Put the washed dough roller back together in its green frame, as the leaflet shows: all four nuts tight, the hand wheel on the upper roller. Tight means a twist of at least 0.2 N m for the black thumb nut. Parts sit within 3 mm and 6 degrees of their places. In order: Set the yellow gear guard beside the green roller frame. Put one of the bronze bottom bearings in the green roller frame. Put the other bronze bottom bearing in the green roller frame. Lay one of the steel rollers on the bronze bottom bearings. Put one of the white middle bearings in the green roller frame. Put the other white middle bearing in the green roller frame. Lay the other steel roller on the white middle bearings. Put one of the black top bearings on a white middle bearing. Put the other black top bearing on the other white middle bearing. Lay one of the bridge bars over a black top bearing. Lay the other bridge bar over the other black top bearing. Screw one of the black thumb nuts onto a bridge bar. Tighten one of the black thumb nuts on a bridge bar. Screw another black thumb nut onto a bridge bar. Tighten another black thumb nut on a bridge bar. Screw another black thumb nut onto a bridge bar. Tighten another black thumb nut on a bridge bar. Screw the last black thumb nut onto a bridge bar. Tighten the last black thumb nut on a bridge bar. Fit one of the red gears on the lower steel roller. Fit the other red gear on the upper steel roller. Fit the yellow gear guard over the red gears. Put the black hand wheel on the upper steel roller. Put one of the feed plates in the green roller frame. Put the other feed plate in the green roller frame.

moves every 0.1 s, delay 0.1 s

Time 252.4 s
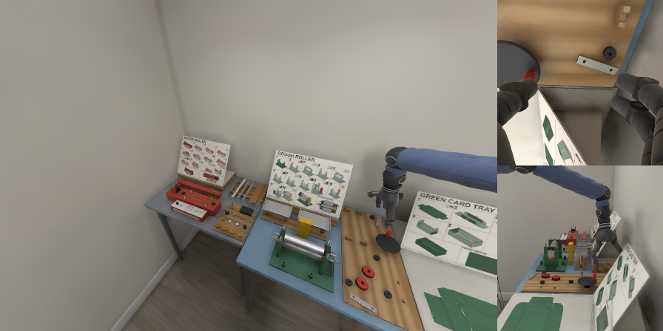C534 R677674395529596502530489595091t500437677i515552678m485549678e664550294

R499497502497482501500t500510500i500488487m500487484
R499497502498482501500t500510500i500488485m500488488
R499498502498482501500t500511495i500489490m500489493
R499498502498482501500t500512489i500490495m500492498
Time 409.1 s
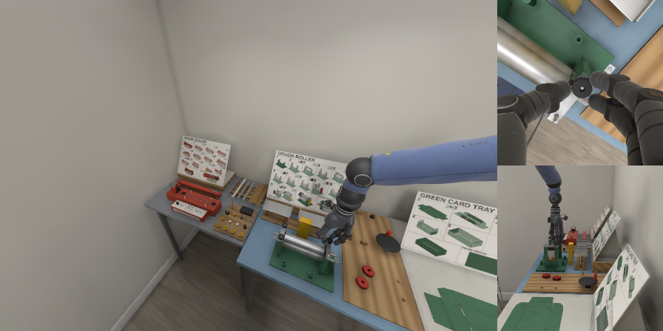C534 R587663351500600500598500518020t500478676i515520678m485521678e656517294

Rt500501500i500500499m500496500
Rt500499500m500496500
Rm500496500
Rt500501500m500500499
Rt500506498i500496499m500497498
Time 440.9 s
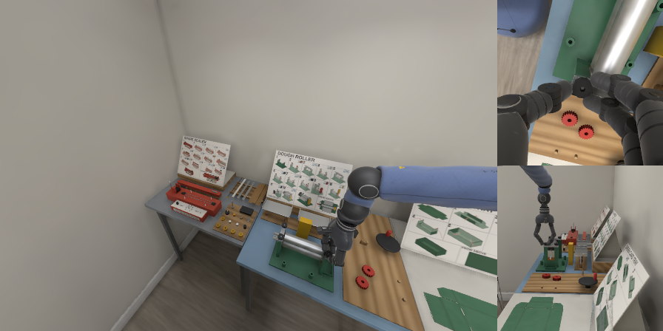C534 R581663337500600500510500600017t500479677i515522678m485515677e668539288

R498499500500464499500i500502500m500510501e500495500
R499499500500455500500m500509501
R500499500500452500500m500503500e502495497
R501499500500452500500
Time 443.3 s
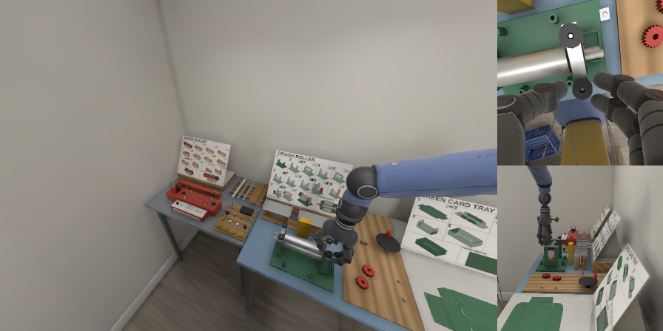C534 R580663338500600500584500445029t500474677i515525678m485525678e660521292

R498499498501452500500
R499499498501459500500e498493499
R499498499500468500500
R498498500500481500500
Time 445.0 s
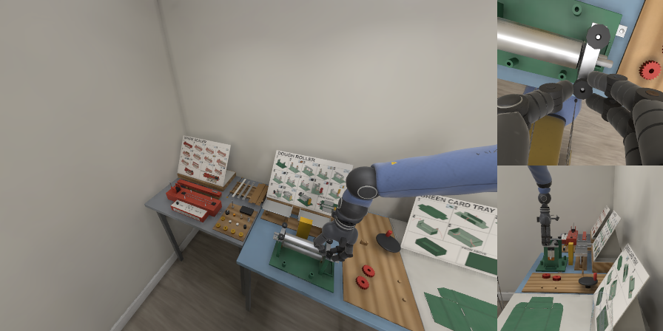C534 R580663337500600500596500471014t500481677i515518678m485518678e659519292

R499498500500549500500t500515494m500491497e506509497
R500498500499550500500t500514495
R500498500499549500500i500492497
R500498499500549500500e505509496
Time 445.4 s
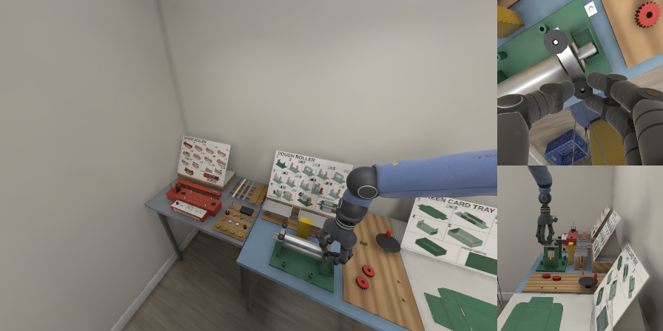C534 R580663338500600500542500409012t500482676i515517677m485517677e662524291

R500498499500549499500
R499498499500548499500
R499498498500548500500e505508496
R499498498500547500500
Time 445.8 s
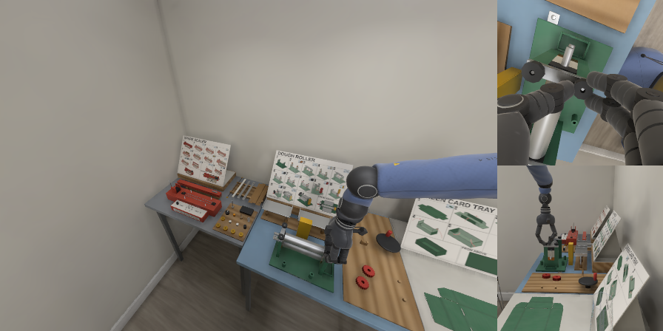C534 R581663338500600500480501402012t500482677i515517677m485517678e663526290

R499498498499547500500
R499498498499547500500e506511496
R499498498500547500500
R498498498500547500500e505507496
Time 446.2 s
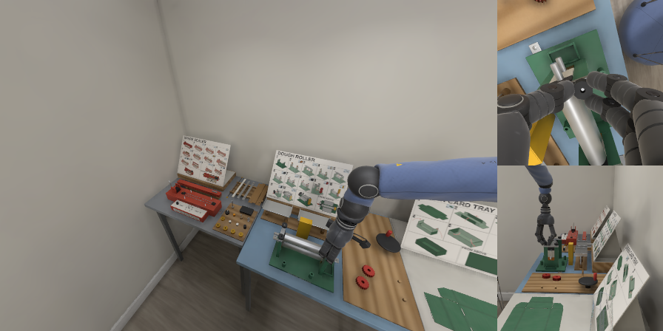C534 R581663337500600500421500439012t500482677i515517677m485517678e665530289

R498498498500547500500
R498498498499547500500e504507497
R497498498499548500500
R497498498500548500500
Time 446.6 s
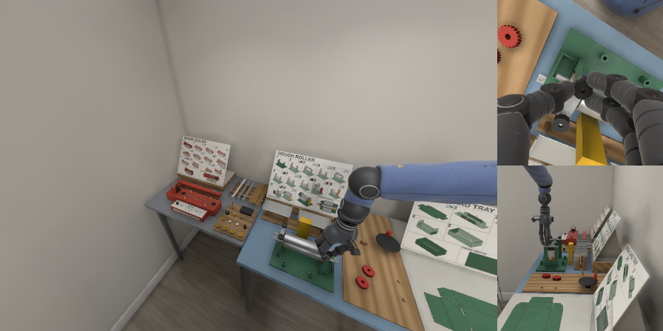C534 R582663337500600500400500505012t500482677i515517677m485517678e666533288

R497498499500546500500e505507496
R497498499500547500500
R497498499500547500500e502506498
R497498499500547500500
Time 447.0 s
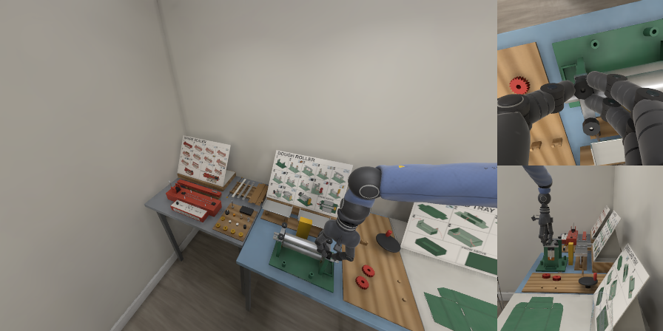C534 R581663337500600500428500569012t500482677i515517677m485517678e667536288

R497498500500547500500
R497498500500546500500e503509498
R497498500500540500500
R497498500500531500500e502504498
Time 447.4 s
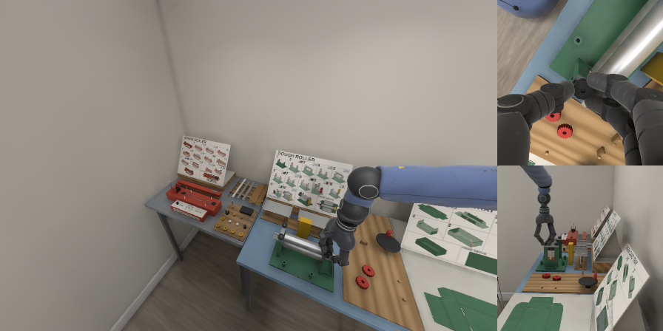C534 R581663336501600500497500600012t500482677i515517677m485517678e668540288

R498498500500518500500
hold
R498498500500501500500
hold
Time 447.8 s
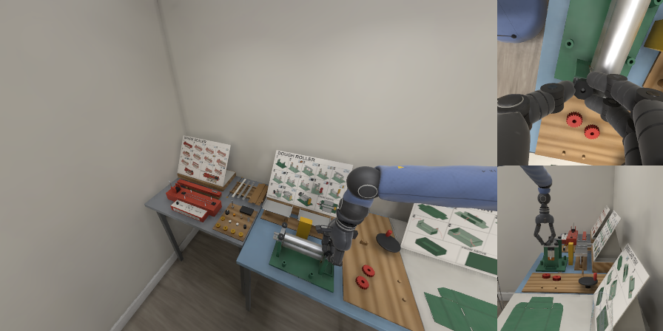C534 R581663336501600500520500598012t500482677i515517677m485517678e668540288

Rt500511496i500493498m500493498
Rt500504498i500497499m500497499
R499498500t500499500i500501500m500501500
Rt500498500i500502500m500502500
Rt500497500i500503500m500503500
Rt500497500i500504500m500504500
Rt500494500i500506500m500506500
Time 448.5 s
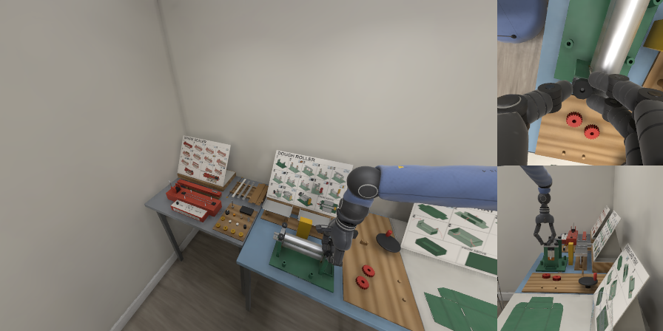C534 R581663336500600500519500598018t500479677i515520678m485520678e668540288

Ri500504500
hold
Rm500501500
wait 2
R498499500500499500500
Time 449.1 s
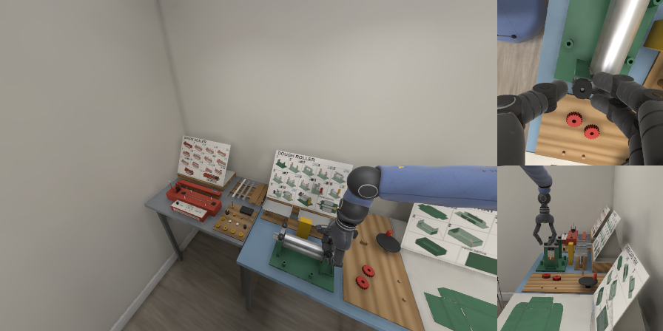C534 R581663336500600500519500598029t500473677i515524678m485525678e668540288

R499499500500490500500
R499499499500478500500
R499499499501466500500e500496498
R500499499501457500500
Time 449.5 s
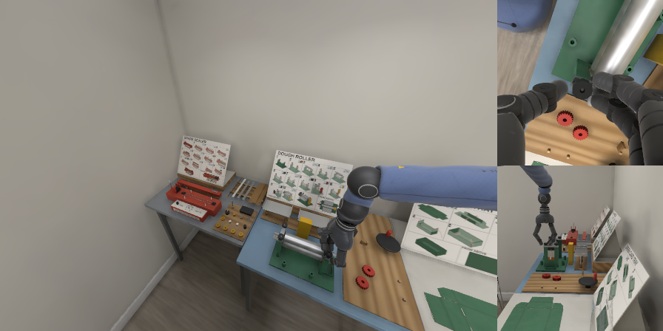C534 R581663336500600500489500599029t500473677i515524678m485525678e668539288

R500498500500453500500
R499499500500453500500e500494499
R499499500500453500500
R499498500500453499500
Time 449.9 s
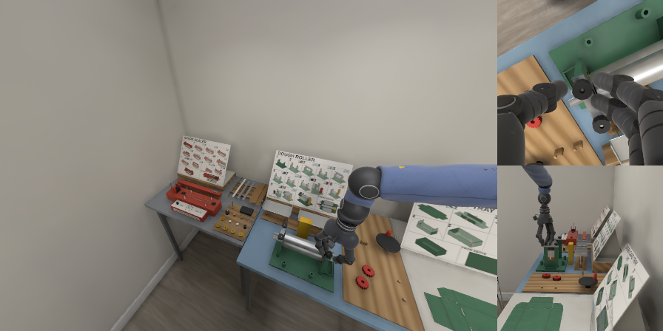C534 R581663337500600500433500574029t500473677i515524678m485525678e667537288

R499498501500453499500e498494501
R499499501500453500500
R499499500500453500500e501494498
R499499500501453500500
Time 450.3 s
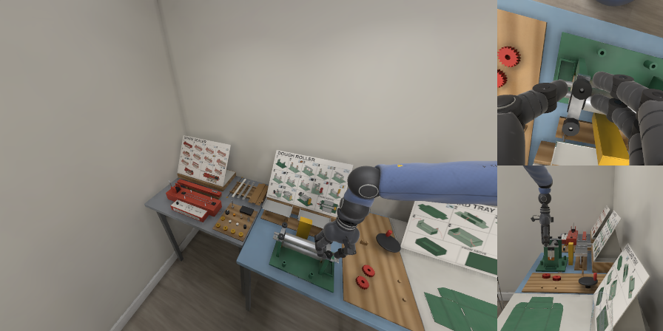C534 R581663337500600500401500513029t500473677i515524678m485525678e666534289

R499498501501453500500e499492499
R498499501500453500500
R498498501500453500500
R498499500500453500500e497493501
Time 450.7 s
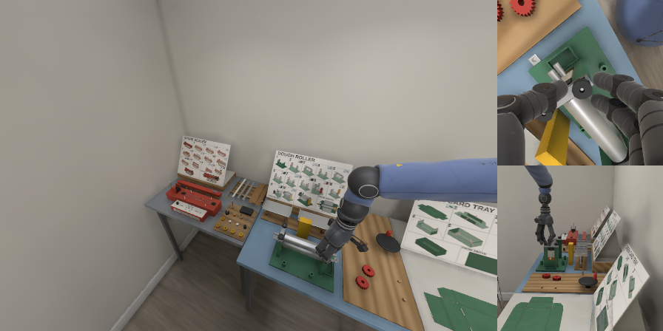C534 R581663338500600500416500445029t500473677i515524678m485525678e665530289

R498499500501453500500
R498498500501453500500
R498498499500453500500e497493501
R497499499500453499500
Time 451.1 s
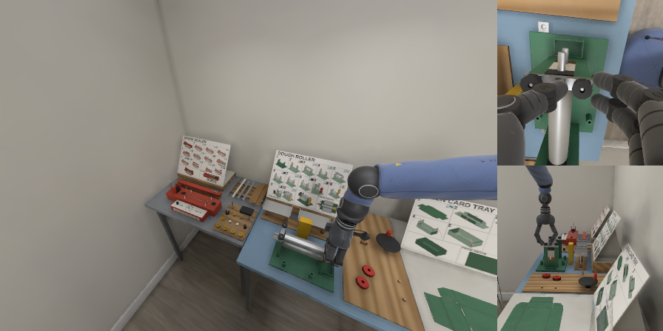C534 R581663338500600500472500404028t500473677i515524678m485525678e664527290

R497499500501453499500
R497499500500453500500e499494500
R498498499500452500500
R498499498500451500500e498493500
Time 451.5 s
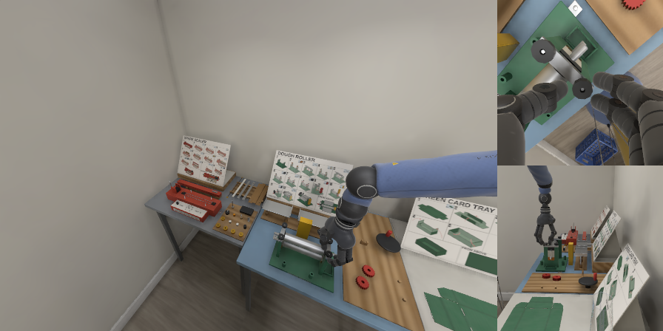C534 R581663338500600500542500409028t500473677i515524678m485525678e661524291

R498499498500451500500
R498498499500452500500e496492501
R498498499500453500500
R498499499501453500500e498492499
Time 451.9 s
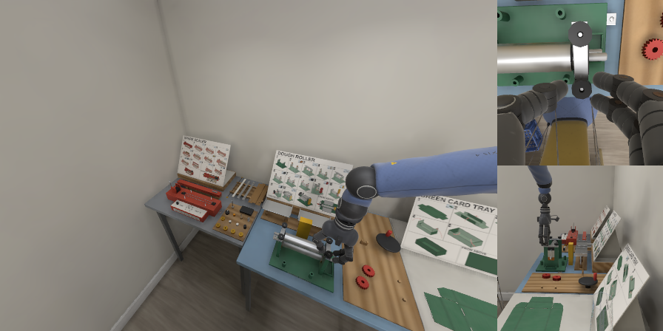C534 R580663337501600500592499460028t500473677i515524678m485525678e659520292

R498499498501453500500
R499498498500453500500
R499498498500457500500e497494500
R499499499500464500500
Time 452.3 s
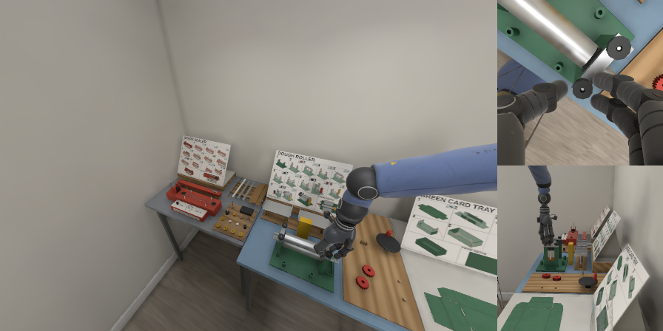C534 R580663337500600500596500529028t500473677i515524678m485525678e658516293

R499499499500475500500
R499499499500488500500
hold
hold
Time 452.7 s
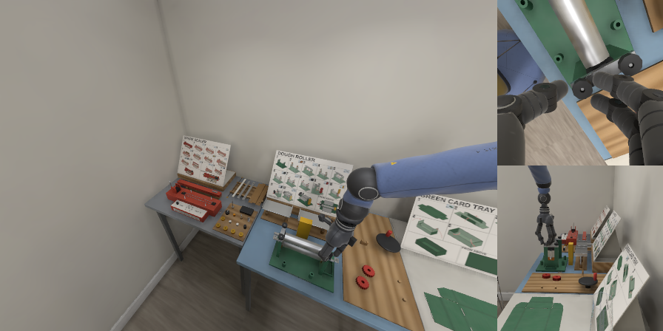C534 R580663337500600500583500556028t500473677i515524678m485525678e657514293

hold
Rt500506499i500496500m500495500
hold
Rt500506500i500496500m500495500
Rt500504500i500496500m500495500
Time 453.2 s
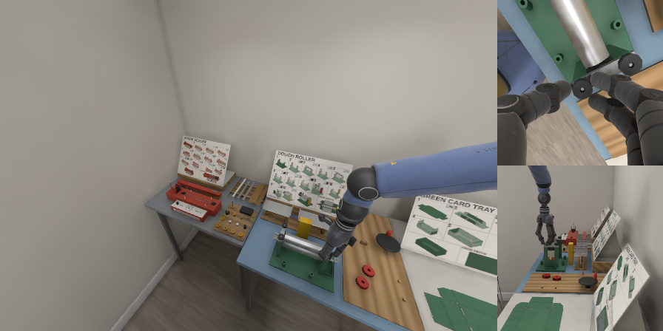C534 R580663337500600500583500556019t500479676i515521678m485520678e657514293

Rt500504500i500496500m500495500
Rt500499500i500496500m500495500
Rt500502499i500499499m500499499
R498499500t500507497i500496498m500496498
Rt500513495i500493497m500492496
Rt500514495i500491497m500490496
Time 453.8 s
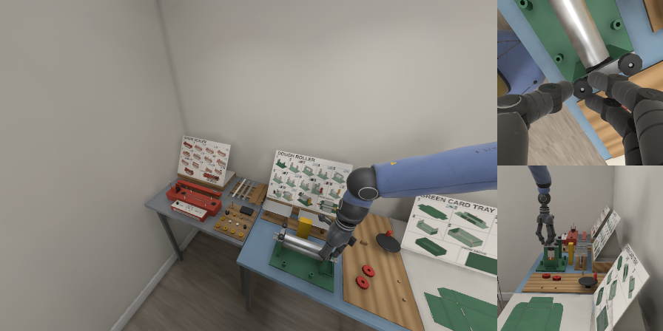C534 R580663337500600500583500556014t500481676i515518677m485517678e656514293

hold
hold
R499498500500505500500
R499498500500516500500e502501498
R499498500500529500500
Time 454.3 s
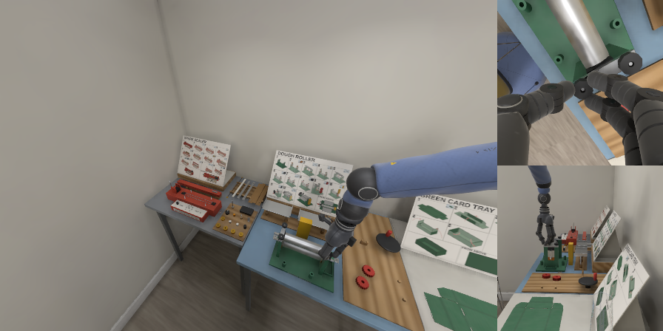C534 R580663337500600500586500551012t500482676i515517677m485517677e657514293

R498498501500539500500
R499498501500546500500
R499498501500548500500e506509497
R499498501500549500500
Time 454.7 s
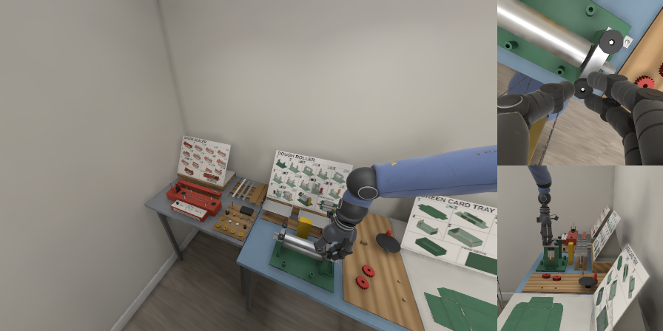C534 R580663337500600500600500493012t500482676i515517677m485516677e658517292

R499498501499548500500
R500498500499548500500e505509497
R500498500500548499500
R500498500500548499500
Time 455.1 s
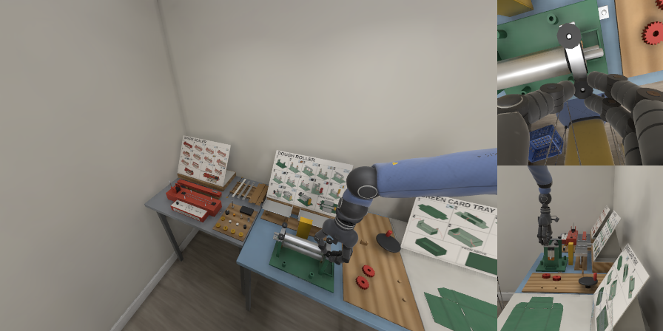C534 R580663338500600500570500429012t500482676i515517677m485516677e660521292

R500498499500548500500e506510496
R500498499500547500500
R500498499500548500500
R500498499499548500500e504509497
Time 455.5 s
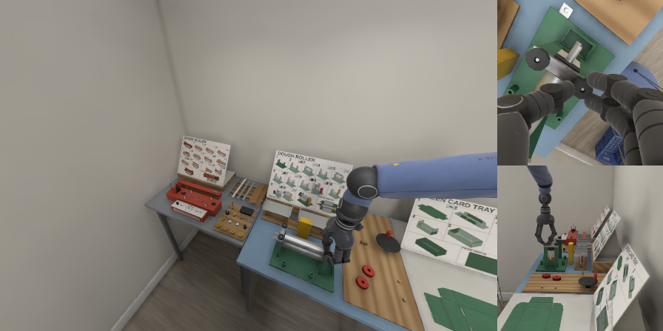C534 R581663338500600501506501400012t500482676i515517677m485516677e662525291

R500498499499548500500
R499498498500549500500
R499498498500548500500e505508496
R499498498499548500500
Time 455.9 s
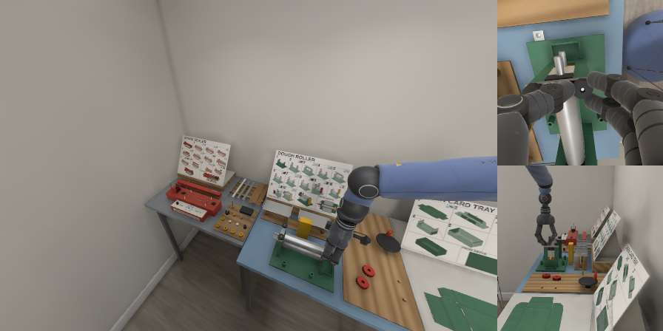C534 R581663338500600501432500427012t500482676i515517677m485516677e664529289

R499498498499548500500
R499498498500548500500e506509495
R498498498500548499500
R498498498500548500500e502507498
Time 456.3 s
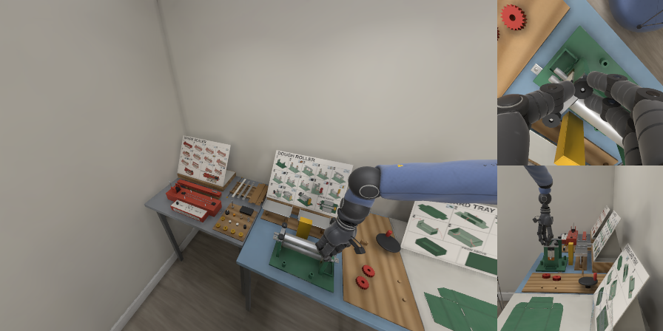C534 R581663337500600501400500490012t500482676i515517677m485516677e666532289

R498498498500548500500
R497498498500548500500
R497498498499548500500e503508498
R497498498500549500500
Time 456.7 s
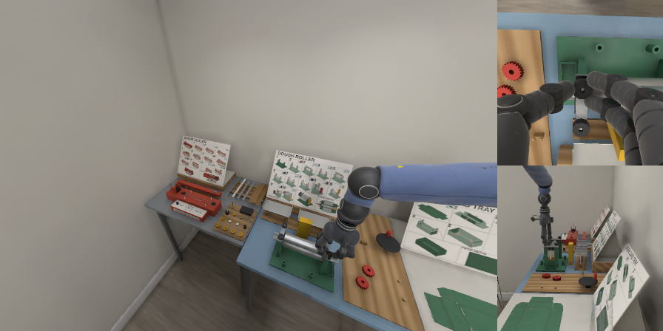C534 R581663337501600500414500551012t500482676i515517677m485516677e667535288

R497498499500548500500e505508496
R497498499500548500500
R497498499500547500500e504507497
R497498500500541500500
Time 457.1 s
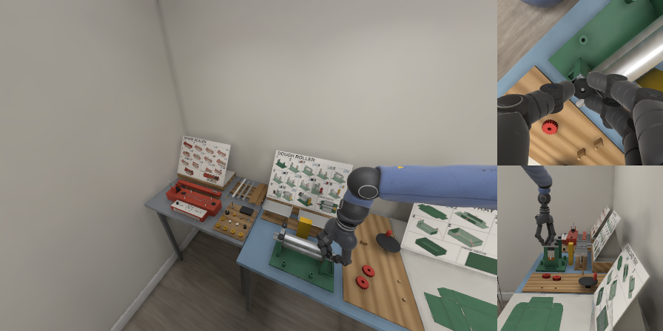C534 R581663336501600500478500598012t500482676i515517677m485516677e667538288

R497498500500532500500
R498497500500520500500
hold
R498498500
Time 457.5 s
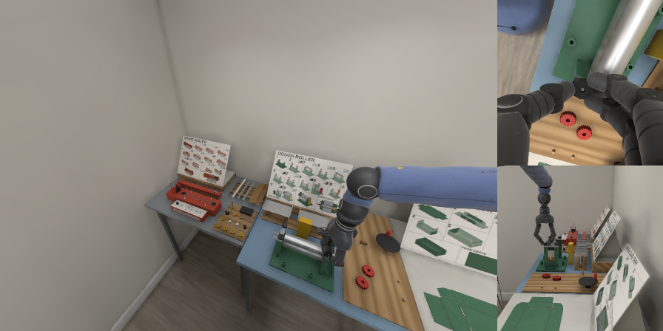C534 R581663336500600500509500600012t500482676i515517677m485516677e668540288

hold
Rt500511496i500493498m500493498
Rt500504498i500497499m500497499
Rt500499500i500501500m500501500
Rt500498500i500502500m500502500
Rt500497500i500503500m500503500
Rt500497500i500504500m500504500
Rt500495500i500505500m500506500
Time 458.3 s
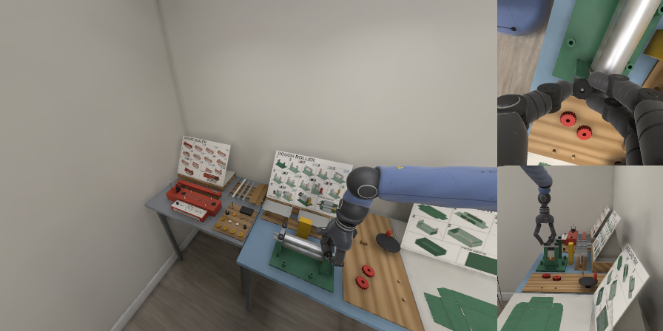C534 R581663337500600500509500600018t500479677i515520678m485519678e668540288

hold
hold
hold
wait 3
R499499500500491500500e501497498
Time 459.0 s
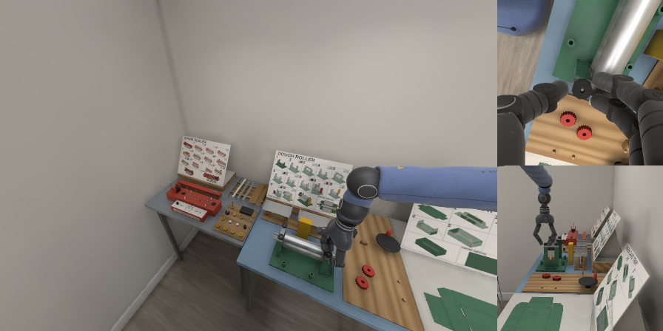C534 R581663337500600500509500600028t500474677i515524678m485525678e668540288

R499499500500479500500
R499498499500467500500
R499498499500458500500e502494497
R500499500501453500500
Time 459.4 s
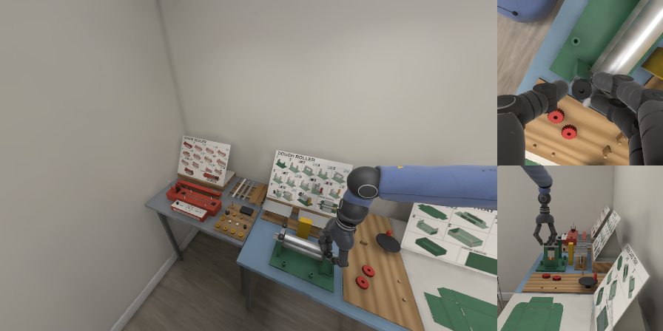C534 R581663337500600500480500598028t500474677i515524678m485525678e668539288

R500499500501452500500
R500499500500453500500e501494498
R499498500500453500500
R498498501500452499500
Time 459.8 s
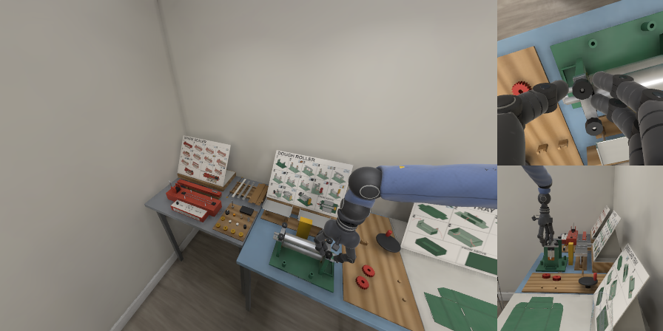C534 R581663337500600500416500555028t500474677i515524678m485525678e667535288

R498499500500452499500e497494502
R499499501500452500500
R499498501500452500500e498493500
R499498500501453500500
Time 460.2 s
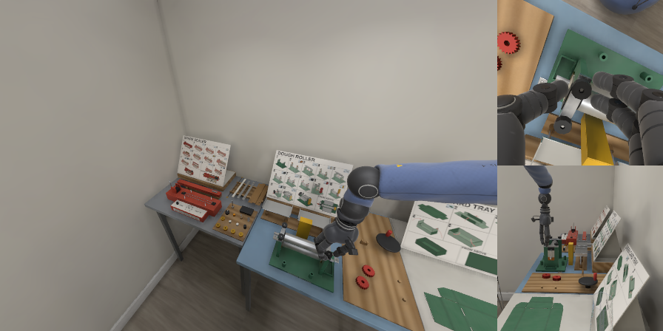C534 R581663337500600500400500494028t500474677i515524678m485525678e666532289

R498499500501453500500e498492500
R498499500500453500500
R498498501500453500500
R498499500500452500500e499496500
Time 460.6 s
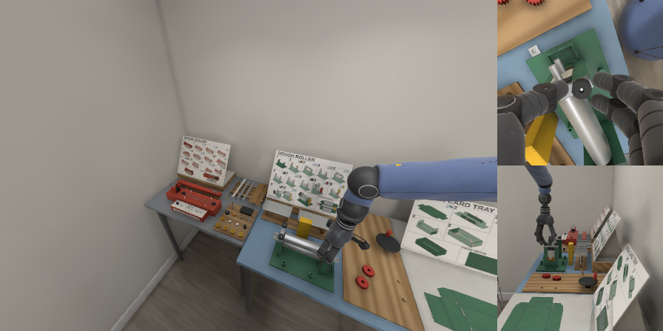C534 R581663338500600500428500430028t500474677i515524678m485525678e664529290

R498499500501452500500
R497498500501452500500e498492500
R497499499500452500500
R497499499500452499500e497492502
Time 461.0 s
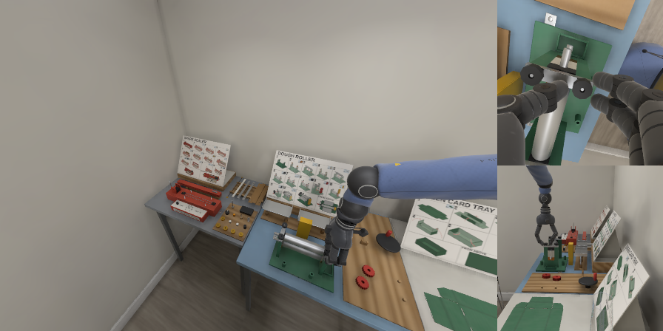C534 R581663338500600500492500400028t500474677i515524678m485525678e663526290

R498498499501452500500
R498498499500453500500e498492500
R498499498500453500500
R497499499500453500500e497493501
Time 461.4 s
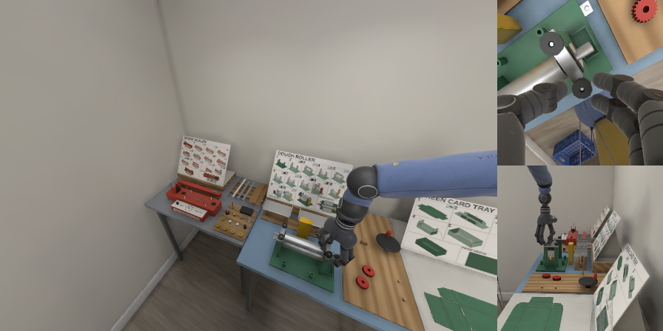C534 R580663338500600500566500425028t500474677i515524678m485525678e660521292

R498499499500452500500
R499498499501452500500e496492500
R499498498501452500500
R499499498500452500500
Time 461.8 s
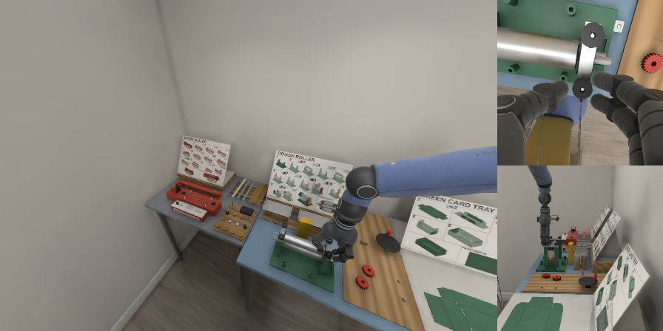C534 R580663337500600500598500478028t500474677i515524678m485525678e659518292

R499499498500455500500e497494500
R498498499500463500500
R498498499500473500500
R499499499500486500500
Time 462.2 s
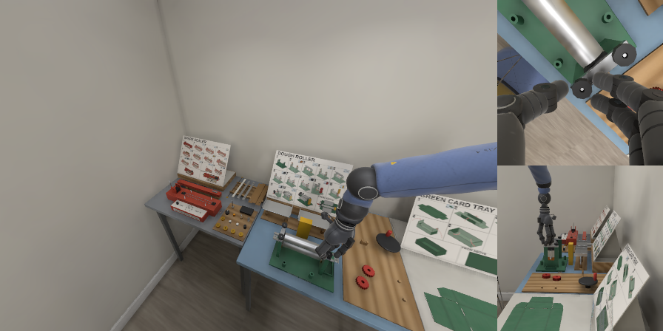C534 R580663337500600500588500547028t500474677i515524678m485525678e657514293

R499499499500496500500
hold
hold
R499500500t500505500i500496500m500495500
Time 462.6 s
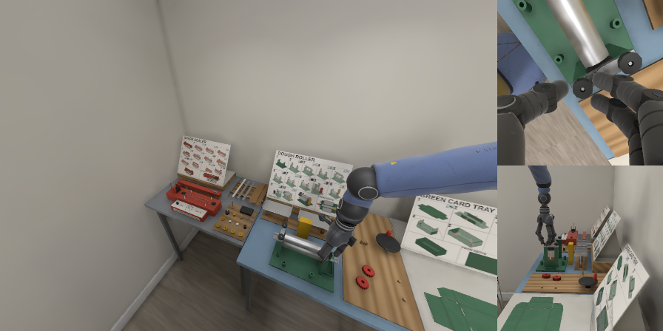C534 R580663337500600500585500553028t500474677i515524678m485525678e657514293

hold
Rt500505500i500496500m500495500
R498499499500502500500t500505500i500496500m500495500
R498499500500511500500t500505500i500496500m500495500
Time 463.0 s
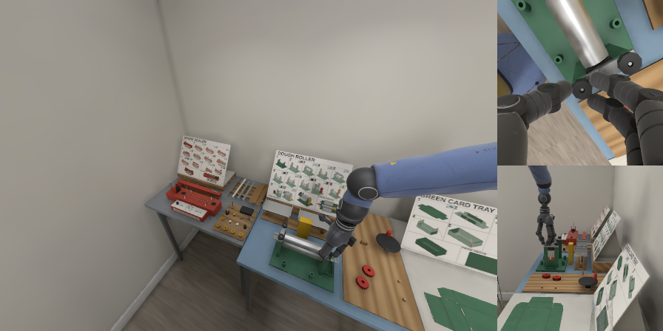C534 R580663337500600500585500553018t500479677i515520678m485520678e657515293

R498499500500523500500t500499500i500496500m500495500e502503499
R499499500500536500500t500505498i500498499m500497498
R498499501500545499500t500514494i500492497m500491496
R498499500500549499500t500522490i500486494m500485493
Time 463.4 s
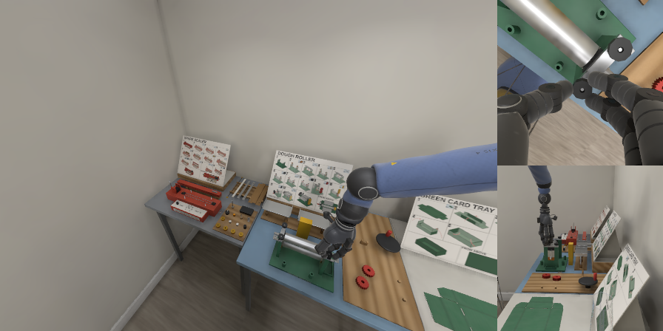C534 R580663337500600500599500515015t500481677i515518678m485517678e658516293

R499499501500549500500t500522490i500485494m500484494e507510496
R500498500500550500500
R500498500500550500500m500484494
R500498500500550500500e507510496
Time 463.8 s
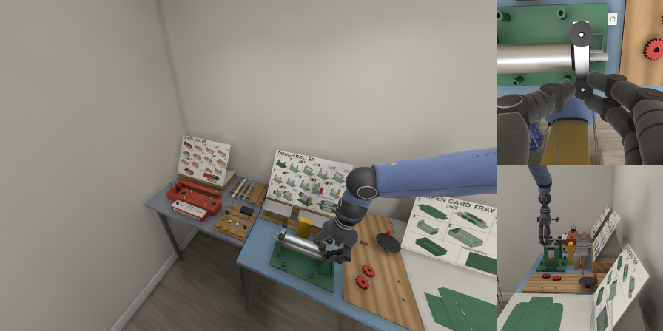C534 R580663338500600500577500436011t500483676i515517677m485516677e661521292

R500498500500549500500
R500498500500549500500e506509496
R500498499500549500500
R500498499499549500500e504508497
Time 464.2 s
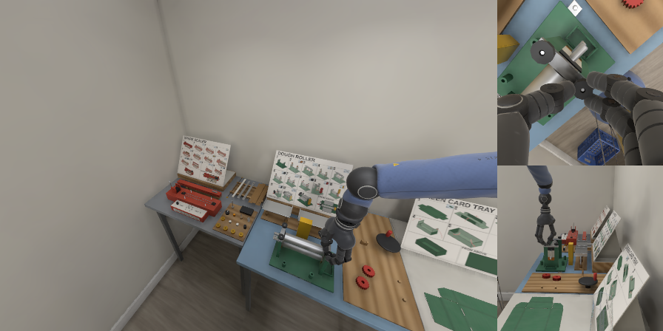C534 R581663338500600501524501403011t500483676i515517677m485516677e662524291

R500498499499550500500
R500498498500550499500
R500499498500548499500e504510498
R499498498499548500500
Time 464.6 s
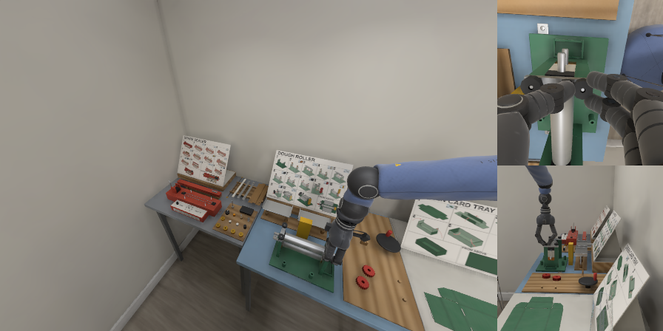C534 R581663338500600501451501413011t500483676i515517677m485516678e664528290

R499498498499547500500e506508496
R499498498500547500500
R498498497500548500500e505508496
R498498498499548500500
